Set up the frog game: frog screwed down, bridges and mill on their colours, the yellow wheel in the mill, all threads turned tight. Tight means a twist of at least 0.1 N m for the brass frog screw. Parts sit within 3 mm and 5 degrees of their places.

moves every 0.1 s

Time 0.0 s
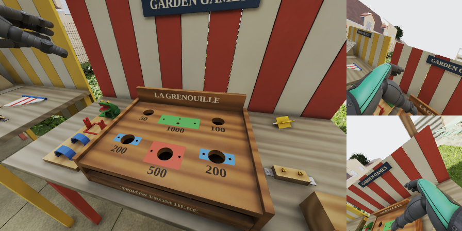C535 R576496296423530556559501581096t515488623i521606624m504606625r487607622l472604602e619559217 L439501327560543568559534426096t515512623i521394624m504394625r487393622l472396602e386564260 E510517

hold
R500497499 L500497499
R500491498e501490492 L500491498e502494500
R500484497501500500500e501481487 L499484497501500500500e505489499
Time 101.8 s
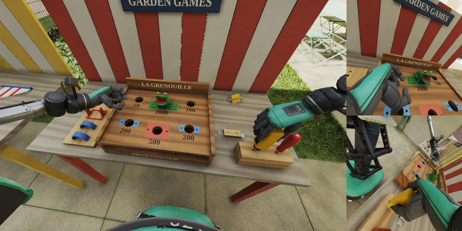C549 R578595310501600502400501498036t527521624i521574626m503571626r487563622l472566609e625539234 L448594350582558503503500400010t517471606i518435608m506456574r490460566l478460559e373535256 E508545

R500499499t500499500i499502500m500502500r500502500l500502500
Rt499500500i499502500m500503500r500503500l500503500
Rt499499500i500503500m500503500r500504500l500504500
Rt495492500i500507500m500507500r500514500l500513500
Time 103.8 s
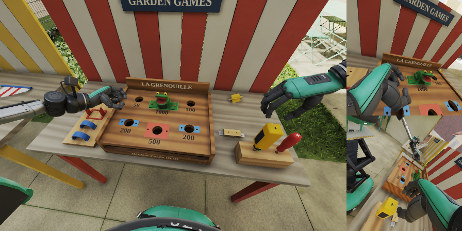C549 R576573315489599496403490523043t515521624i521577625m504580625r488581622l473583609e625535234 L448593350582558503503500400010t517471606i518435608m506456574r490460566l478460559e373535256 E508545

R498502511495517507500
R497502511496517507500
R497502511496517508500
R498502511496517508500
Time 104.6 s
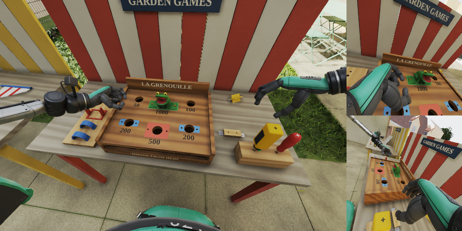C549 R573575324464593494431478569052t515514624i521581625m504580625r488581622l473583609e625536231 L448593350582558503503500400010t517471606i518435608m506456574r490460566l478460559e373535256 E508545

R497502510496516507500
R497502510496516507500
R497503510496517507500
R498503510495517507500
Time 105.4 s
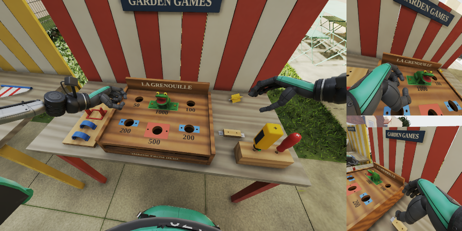C549 R570576334444582506479479595052t515514624i521581625m504580625r488581622l473583609e626536228 L448593350582558503503500400010t517471606i518435608m506456574r490460566l478460559e373535256 E508545

R497503510496517508500
R497503510495517508500
R497502510495516507500
R496502510496516507500
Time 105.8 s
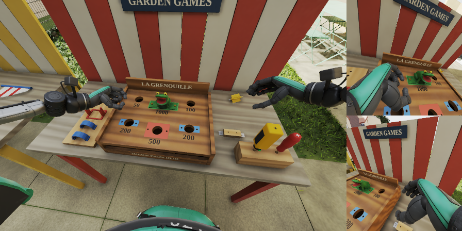C549 R569578339437576515505485599052t515514624i521581625m504580625r488581622l473583609e626536228 L448593350582558503503500400010t517471606i518435608m506456574r490460566l478460559e373535256 E508545

R496502510496517508500
R496502509495517508500
R497502509495517508500
R497503509495517507500
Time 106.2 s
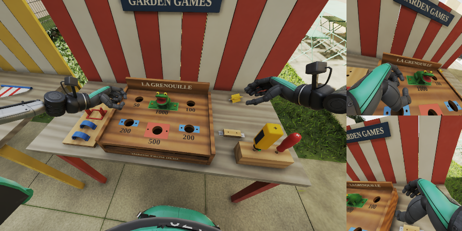C549 R567578343434570526530494595052t515514624i521581625m504580625r488581622l473583609e625537230 L448593350582558503503500400010t517471606i518435608m506456574r490460566l478460559e373535256 E508545

R497503509496515506500
R497501507497512505500e499500507
R499500504498508504500
R500499502499504502500
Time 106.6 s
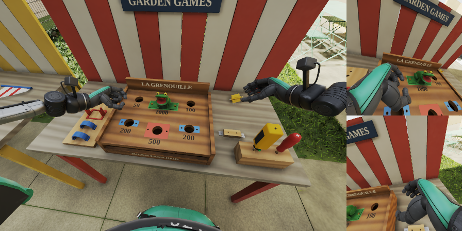C549 R566579346434567533545500589052t515514624i521581625m504580625r488581622l473583609e625537232 L448593350582558503503500400010t517471606i518435608m506456574r490460566l478460559e373535256 E508545

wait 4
R500500500
hold
hold
R500500500
hold
hold
R500500500e500500499 Le500504498
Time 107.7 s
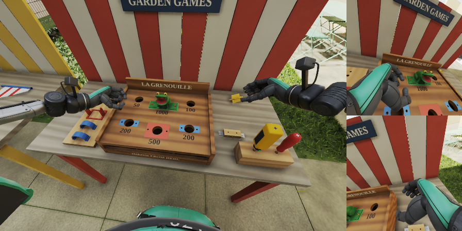C549 R566579346434567533545500589052t515514624i521581625m504580625r488581622l473583609e625538232 L448593350582558503503500400010t517471606i518435608m506456574r490460566l478460559e373535256 E508545

L499500500
Le500505498
Le500505498
Le500507497
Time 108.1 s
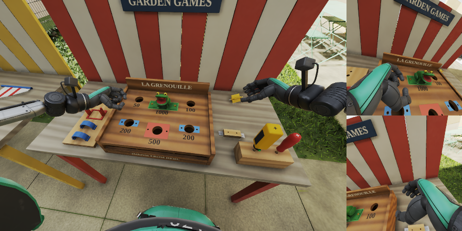C549 R566579346434567533545500589052t515514624i521581625m504580625r488581622l473583609e625538233 L448594350582558502503500400010t517471606i518435608m506456574r490460566l478460559e373537255 E508545

L500499500e500508496
L499500499500499500500e500509495
Le500512493
Le501516493
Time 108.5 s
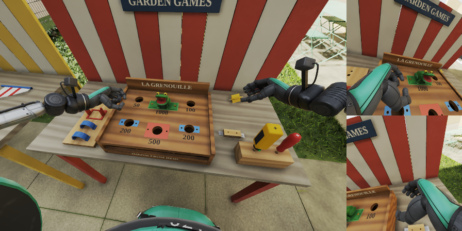C549 R566579346434567533545500589052t515514624i521581625m504580625r488581622l473583609e625538233 L448593350582558503503500400010t517471606i518435608m506456574r490460566l478460559e373541253 E508545

L499499501e503521493
Le504525491
Le506529489
Le510534489
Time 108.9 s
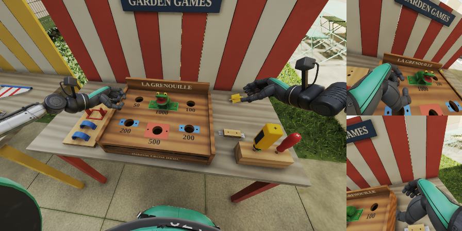C549 R566579346434567533545500589052t515514624i521581625m504580625r488581622l473583609e625538232 L448593350582558503503500400010t517471606i518435608m506456574r490460566l478460559e375551249 E508545

Le514538489
L500500500e513531492
Le506515496
hold
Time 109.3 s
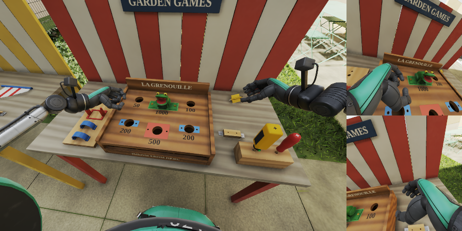C549 R566579346434567533545500589052t515514624i521581625m504580625r488581622l473583609e625538233 L448594350582557503503500400010t517471606i518435608m506456574r490460566l478460559e379563246 E508545

hold
hold
hold
B500497507
B499489520
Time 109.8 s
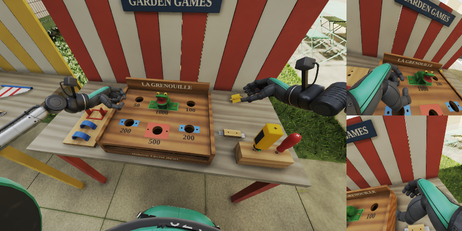C549 R566579346434567533545500589052t515514624i521581625m504580625r488581622l473583609e625538232 L448593350582557503503500400010t517471606i518435608m506456574r490460566l478460559e379563246 E508545

B498480536
B498473550
B499468561
B499464567
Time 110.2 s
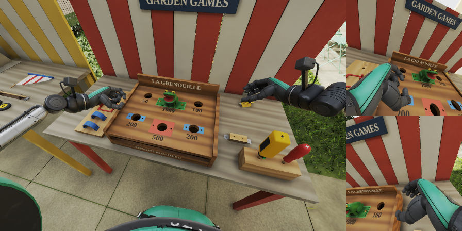C549 R566579346434567533545500589052t515514624i521581625m504580625r488581622l473583609e625538233 L448593350582557503503500400010t517471606i518435608m506456574r490460566l478460559e379563246 E508545

B498463569
B498465566
B499469559
B499475548
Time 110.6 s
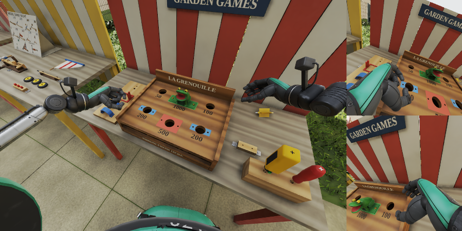C549 R566579346434567533545500589052t515514624i521581625m504580625r488581622l473583609e625538233 L448593350582558503503500400010t517471606i518435608m506456574r490460566l478460559e379563246 E508545

B499482535
B499491518
hold
hold
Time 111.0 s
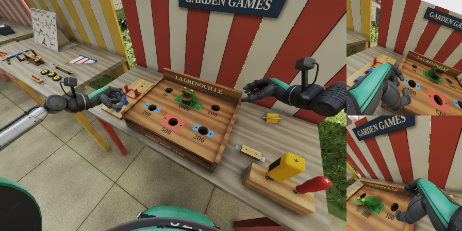C549 R566579346434567533545500589052t515514624i521581625m504580625r488581622l473583609e624538233 L448593350582558503503500400010t517471606i518435608m506456574r490460566l478460559e378563246 E508545

Lt500500501 B500500500
Lt500503506i498495507
Lt501515515i497482516
Lt500528517i497468516
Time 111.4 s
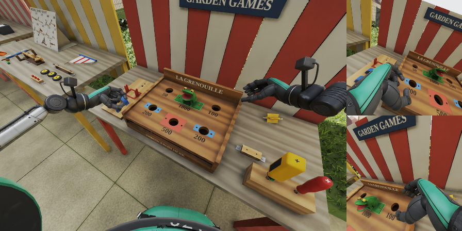C549 R566579346434567533545500589052t515514624i521581625m504580625r488581622l473583609e625538233 L448593350582558503503500400018t518475612i516429616m506456574r490460566l478460559e379563246 E508545

Lt499535511i499469508
Lt498527503i501481501
Lt498515499i501490498
Lt498506499
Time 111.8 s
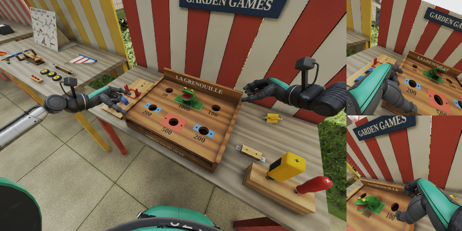C549 R566579346434567533545500589052t515514624i521581625m504580625r488581622l473583609e625538232 L448593350582557503503500400068t516510623i515397624m506456574r490460566l478460559e379563246 E508545

hold
Li500499500
hold
hold
L495499502500496501500t500495501i499510502
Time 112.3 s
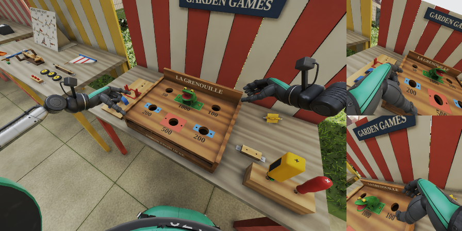C549 R566579346434567533545500589052t515514624i521581625m504580625r488581622l473583609e625538232 L448593350582558503504500400072t515512623i515395624m506456574r490460566l478460559e379563246 E508545

L489499503499492501500t500490502
L484498505498487502500t500495501i500509502m500500499r500500499
L481497506498484502500t500497500i500502500m500500501r500499500
L480497507499484502500t500499500i500501500m499500500
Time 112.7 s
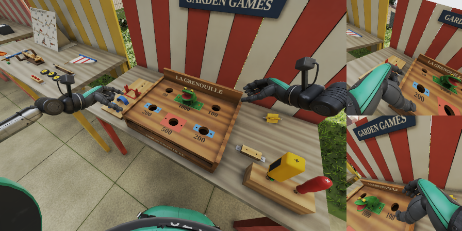C549 R566579346434567533545500589052t515514624i521581625m504580625r488581622l473583609e625538233 L441593353578560518523498403060t515505624i515405626m506456574r490460565l478460559e376556244 E508545

L480497507498483503500t500497500i500502500m500500499r500500499l501500499
L480497508498482503500t500499500i500501500m500500499r500500501l501500501
L479497508498482503500t500497500i500502500m500500499r500500499l501500499
L480498508498482502500t500499500i500498500m500500501r500500501l500500501
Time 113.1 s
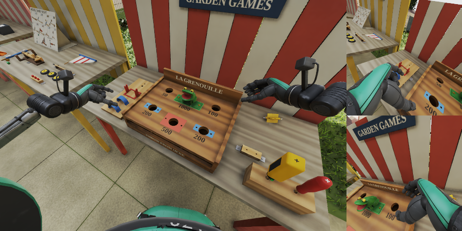C549 R566579346434567533545500589052t515514624i521581625m504580625r488581622l473583609e625538233 L432592357568564535548497412056t515502624i515406626m506456573r490460565l479460559e378563240 E508545

L481500508499482502500
L482502508499482503500
L482504507498482503500
L480509509498483503500
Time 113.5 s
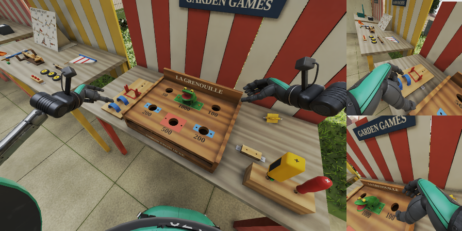C549 R566579346434567533545500589052t515514624i521581625m504580625r488581622l473583609e625538233 L423593361554567550569498428057t515502624i515404626m506456574r490460566l479460560e384573240 E508545

L476516511499485503500
L474526512499488502500e510512505
L472535512499490501500e510511505
L474539512499491501500e513514505
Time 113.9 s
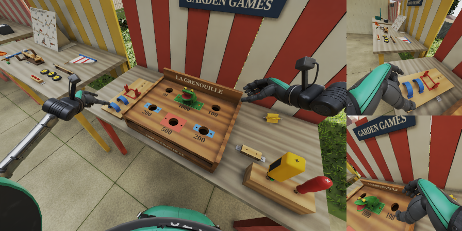C549 R566579346434567533545500589052t515514624i521581625m504580625r488581622l473583609e625538232 L411605367543569558581499441057t515502624i515404626m506456574r490460566l479460560e389578242 E508545

L478537510499491502500e515515506
L484530507499493501500
L490520505500496501500
L495510503500498501500
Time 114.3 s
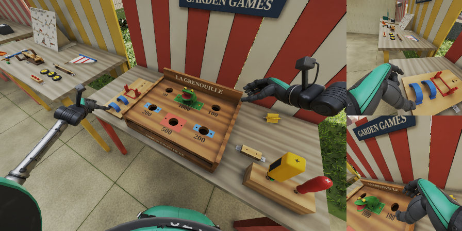C549 R566579346434567533545500589052t515514624i521581625m504580625r488581622l473583609e625538232 L405617370537570560585500448057t515502624i515404626m506456574r490460566l479460560e394583244 E508545

hold
hold
hold
L503507505
L506515510
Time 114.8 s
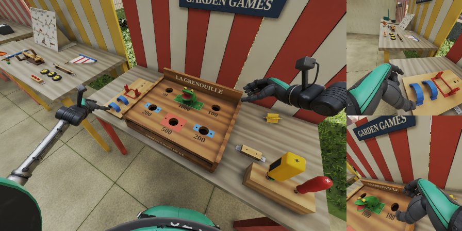C549 R566579346434567533545500589052t515514624i521581625m504580625r488581622l473583609e625538233 L405618371537571561586500448057t515502624i515404626m506456574r490460566l479460560e396584245 E508545

L509520515
L509522516500501500500
L509522515
L509519514
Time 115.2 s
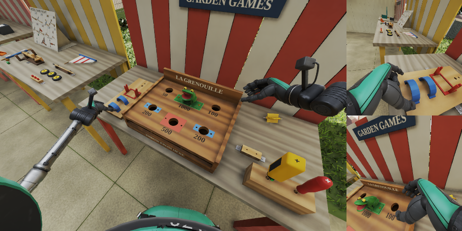C549 R566579346434567533545500589052t515514624i521581625m504580625r488581622l473583609e625538232 L408628377537571560585500448057t515502624i515404626m506456574r490460566l479460560e402588251 E508545

L508516512
L507513509
L504507505
hold
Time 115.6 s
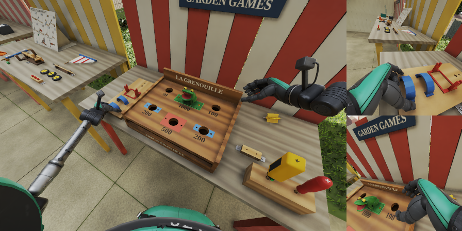C549 R566579346434567533545500589052t515514624i521581625m504580625r488581622l473583609e625538232 L411633381537571560585500448057t515502624i515404626m506456574r490460566l479460560e407590255 E508545

hold
Lt500498500i500502500
Lt500492500i500507500
Lt500488500i500511500
Lt500493500i500510500
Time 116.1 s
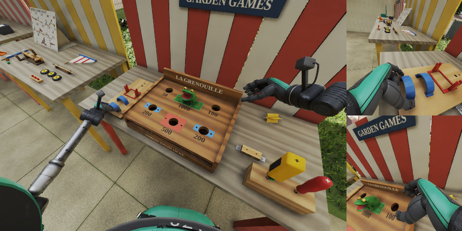C549 R566579346434567533545500589052t515514624i521581625m504580625r488581622l473583609e625538232 L411633381537571560585500448048t516496625i515410626m506456574r490460566l479460560e407590255 E508545

Lt499501500i500499500
Lt499497500i500501500m500500499r500500499l500500499
Lt500492500i501506500m500500497r500500497l500500497
Lt500488500i501510500
Lt500487500i500511500m500500497r500500497
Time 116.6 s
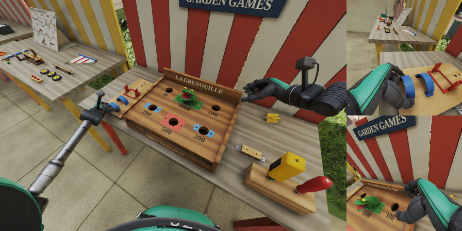C549 R566579346434567533545500589052t515514624i521581625m504580625r488581622l473583609e625538233 L411633381537571560585500448043t516493625i516414626m506456572r490460564l479460557e407590255 E508545

Lt500486499i500512499m500500497r500500497l501499498
Lm500500497l501499498
Lm500500497r500500497l501499498
Lm500500497r500500497l500500498
hold
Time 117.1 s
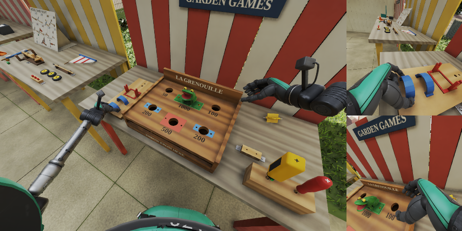C549 R566579346434567533545500589052t515514624i521581625m504580625r488581622l473583609e625538233 L411633381537571560585500448042t516492624i515415625m506456567r491460559l479460554e407590255 E508545

Lm500500497r500499497l500500498
L499499500
L499491500m500500497l500499498e494496500
L500480500m500499498r499499499e491494499
L502470499e490493498
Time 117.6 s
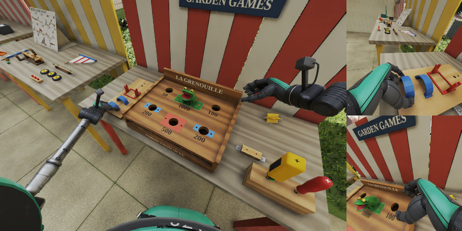C549 R566579346434567533545500589052t515514624i521581625m504580625r488581622l473583609e625538232 L411629381537571560585500448041t515492624i515415625m506456564r490459557l478459552e405589255 E508545

L505465497t501485499i501514499r499499499e490494498
L508457496e489493499
L512451494e490492500
L519450491e493494501
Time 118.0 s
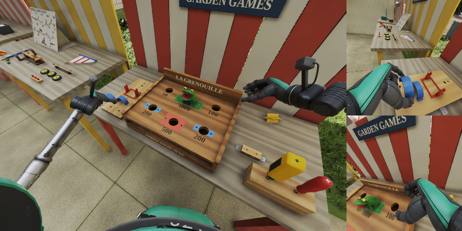C549 R566579346434567533545500589052t515514624i521581625m504580625r488581622l473583609e625538232 L414612379537571560585500448041t515492624i515415625m506455563r490458556l478459551e400586255 E508545

L529458486e499499501
L539472482e506505500
L546485480e513510498
L550494479e517513498
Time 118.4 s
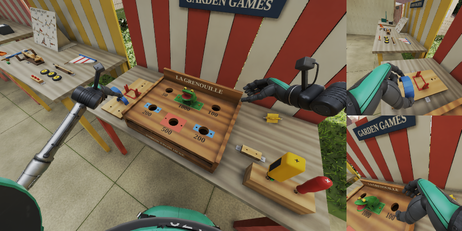C549 R566579346434567533545500589052t515514624i521581625m504580625r488581622l473583609e625538232 L430599372537571560585500448041t515492624i515415625m506455563r490458556l478459551e402588254 E508545

L551498478e519513498
L551499478e521513499
L550499478e523512500
L550499478e525511501
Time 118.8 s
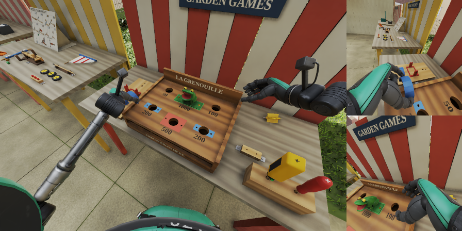C549 R566579346434567533545500589052t515514624i521581625m504580625r488581622l473583609e625538232 L452599362537571560585500448041t515491624i515415625m506455563r490458556l478459551e411593254 E508545

L551499478500500500500e526511502
L551500477e528510503
L550500477e529509502
L550499478500500499500e530508503
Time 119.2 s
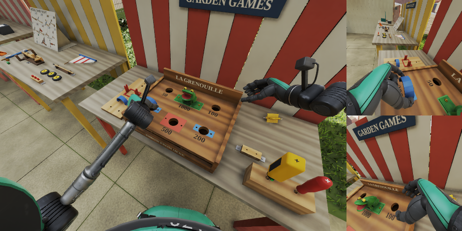C549 R566579346434567533545500589052t515514624i521581625m504580625r488581622l473583609e625538232 L473599353536571561586500448041t515492624i515415625m506455563r490458556l478459551e423598254 E508545

L550499478e532507503
L550499478e531505505
L550499478e526500512
L550500477e526498513
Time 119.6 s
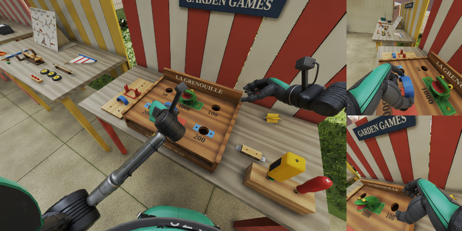C549 R566579346434567533545500589052t515514624i521581625m504580625r488581622l473583609e625538232 L495598343537570561586500449041t515491624i515415625m506455563r490458556l478459551e436600257 E508545

L549500477500500500500e532499507
L547501478e535500501
L544503480e533499499
L538509483e527498497
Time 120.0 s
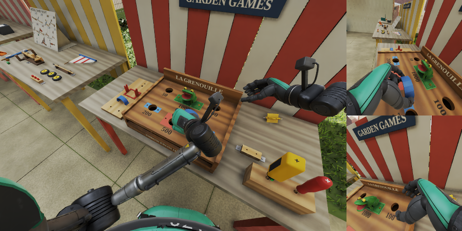C549 R566579346434567533545500589052t515514624i521581625m504580625r488581622l473583609e625538232 L515599333536570561586500449041t515492624i515415625m506455563r490458556l478459551e450599259 E508545

L532513486e518497502
L525514489e510495509
L518512492e506495511
L510507496e503497507
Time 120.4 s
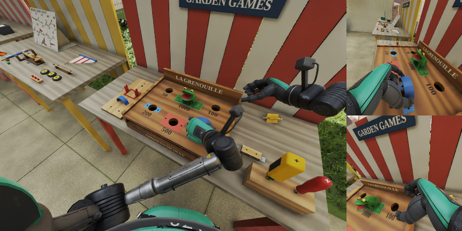C549 R566579346434567533545500589052t515514624i521581625m504580625r488581622l473583609e625538232 L527605329536570561586500449041t515492624i515415625m506455563r490458556l478459551e456598261 E508545

hold
L500499499
hold
hold
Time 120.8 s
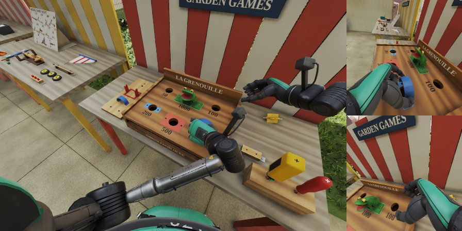C549 R566579346434567533545500589052t515514624i521581625m504580625r488581622l473583609e625538232 L528606328537570561586500449041t515491624i515415625m506455563r490458556l478459551e456598262 E508545

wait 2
L500500500
L501502500499500501500e499498505
L501504500498501501500e499498507
L501505500498501501500t503485499r500499499
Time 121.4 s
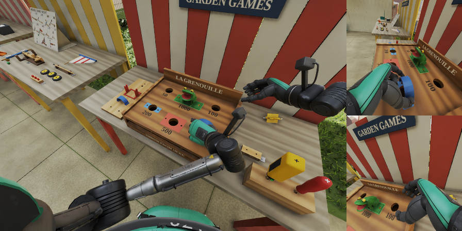C549 R566579346434567533545500589052t515514624i521581625m504580625r488581622l473583609e625538233 L528607328536571560586499448041t515492624i515415625m506455563r490458556l478459551e456597263 E508545

L501505500499501501500
L501503500
L500503500499500501500
L500503500
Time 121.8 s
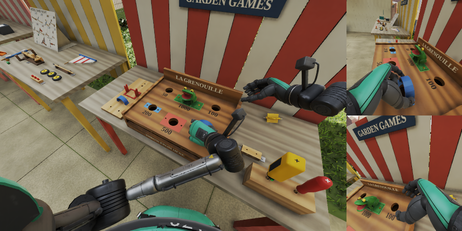C549 R566579346434567533545500589052t515514624i521581625m504580625r488581622l473583609e625538232 L528609328536573558585500448041t516491624i515415625m506455563r490457556l478459551e456597263 E508545

L500502500500500500500
L500503499t500485499
L500504499
L500505500
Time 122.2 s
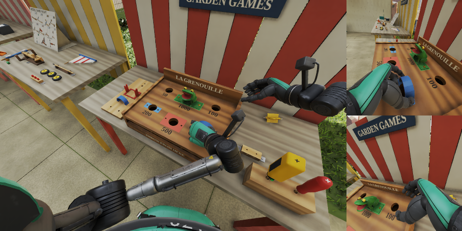C549 R566579346434567533545500589052t515514624i521581625m504580625r488581622l473583609e625538232 L528610328536573559585500448041t516491624i515415625m506455563r490457556l478459551e456597263 E508545

L500505500
L500505500
L500503500
hold
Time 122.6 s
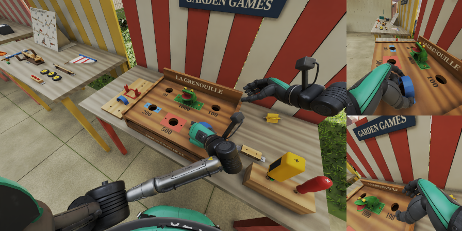C549 R566579346434567533545500589052t515514624i521581625m504580625r488581622l473583609e625538233 L529612328536573559585500448041t515491624i515415625m506455563r490457556l478459551e456597262 E508545

hold
L500500500
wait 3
Lt501487500i500511500
Lt500495500i500505500
Lt500501500i500499500
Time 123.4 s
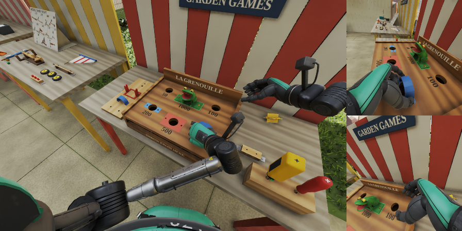C549 R566579346434567533545500589052t515514624i521581625m504580625r488581622l473583609e625538233 L529612328536573559585500448042t515492625i515415625m506455563r490457556l478459551e456597262 E508545

Li500499500
Lt500502500i500498500
Lt500502500i500498500
Lt500504500i500496500m500500501r500500501
Lt500504500i500496500m500501505r500501502l500501504
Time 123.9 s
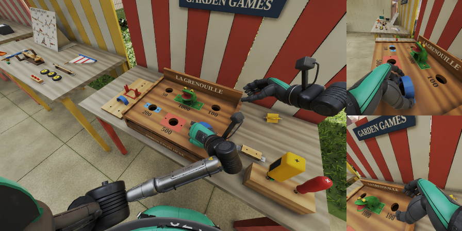C549 R566579346434567533545500589052t515514624i521581625m504580625r488581622l473583609e625538232 L529612328536573558585500448048t515496624i515411625m506455564r490457556l478459551e456597262 E508545

Lt500503500m500500506r500502506l500501503
Lt500501500m500500506r500501504l501502506
L500499500t500501500i500499500m500500506l501501504
L498492498t500505500i500495500m500501505r500502503l500500503
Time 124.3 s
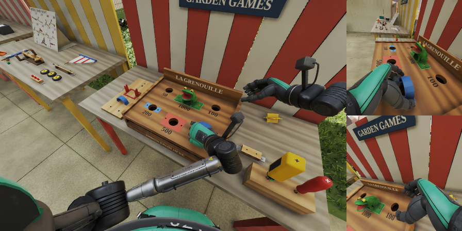C549 R566579346434567533545500589052t515514624i521581625m504580625r488581622l473583609e625538232 L528612328536573558585500448051t515498624i515408625m506456572r490459561l479461557e456597262 E508545

L496483494r500502504l500500502
L494476493
L491473494m500500501r500500502
L485475500r500499501l501500501
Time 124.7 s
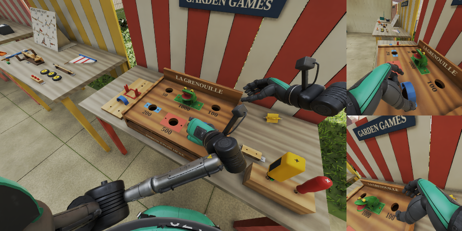C549 R566579346434567533545500589052t515514624i521581625m504580625r488581622l473583609e625538233 L525601326536573558585500448057t515502624i515404625m506457574r490461565l478461559e455597262 E508545

L479481506r500499501e486499507
L477487509r500499501e484499507
L480490509e486500505
L488494506
